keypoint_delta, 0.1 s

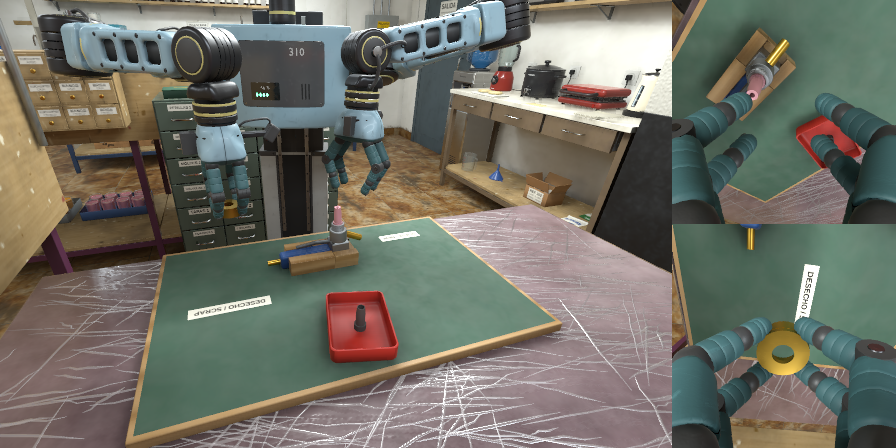R -172 241 514, -1 100 0, 44 0 -90, 15, tips 19 -16 130, 19 15 130, -19 15 130, -19 -15 129. L 38 238 619, -5 100 -8, 88 0 -48, 45, tips 19 30 131, 19 -31 131, -19 -30 131, -19 30 131. Base. Camera 435, 1 47 88, 100 -1 0

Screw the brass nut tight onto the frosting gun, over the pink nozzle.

R558504537505501485501501519t498520491i504462472m505467480r504539471 L561494504505499500497499504t500500500i500500500m500500500r500500500 B500500500
